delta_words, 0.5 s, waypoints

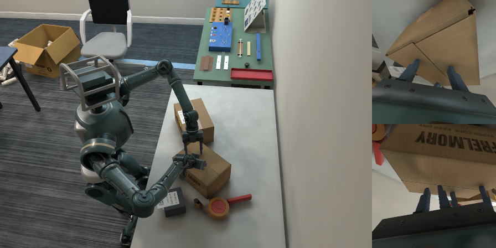R 36 1314 928, 47 77 44, -84 23 49, 20. L -8 1333 1018, 4 88 -47, 100 -2 3, 70. Base. Camera 1496, -3 73 68, 100 4 0

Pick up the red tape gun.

R right 61 up 45 near 42 tipnear 1 ccw 9 tipright 28 open 39 L left 2 down 12 near 1 tipleft 1 close 1 B500500500
